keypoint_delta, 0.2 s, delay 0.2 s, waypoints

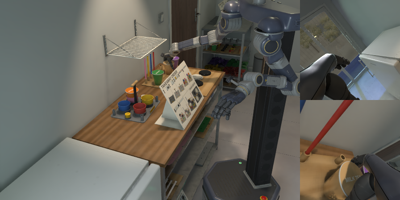R 108 919 2262, 5 98 21, -41 -17 89, 96, tips 11 -17 121, 22 111 122, 4 111 125, -10 43 56, -21 42 51. L 285 722 1133, -39 87 -32, 67 50 55, 96, tips 15 12 123, 21 -106 124, 4 -106 125, -13 -107 122, -28 -104 102. Base. Camera 1009, -2 48 88, 100 5 0

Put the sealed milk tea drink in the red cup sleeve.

R500500500495499511505503490t503517504i502479503m502483500r500497510l500497509 L500500500 B499499500
